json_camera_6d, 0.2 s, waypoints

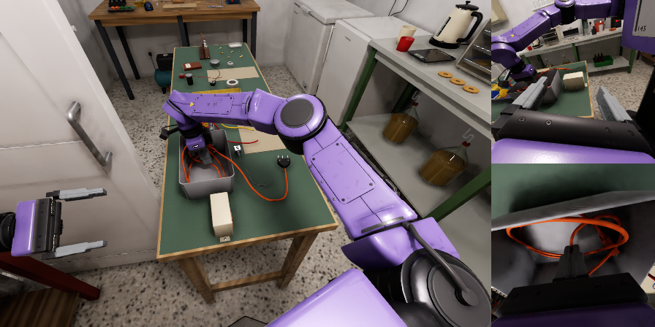R -131 -14 730, 20 65 73, -19 -71 68, 4. L -299 110 439, 94 -10 32, 20 93 -30, 94. Base. Camera 591, 0 -67 -74
{"right": {"position": [-0.131, -0.014, 0.730], "rotation": [-0.961, 0.275, 0.018, -0.190, -0.709, 0.679], "gripper": 0.004}, "left": {"position": [-0.299, 0.110, 0.439], "rotation": [0.268, -0.350, -0.897, 0.201, 0.931, -0.304], "gripper": 0.094}, "base": [0.000, 0.000, 0.000]}

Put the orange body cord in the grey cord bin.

{"right": {"position": [-0.124, -0.006, 0.743], "rotation": [-0.956, 0.294, -0.001, -0.216, -0.699, 0.681], "gripper": 0.026}, "left": {"position": [-0.299, 0.110, 0.439], "rotation": [0.268, -0.350, -0.898, 0.201, 0.931, -0.303], "gripper": 0.094}, "base": [0.000, 0.000, 0.000]}
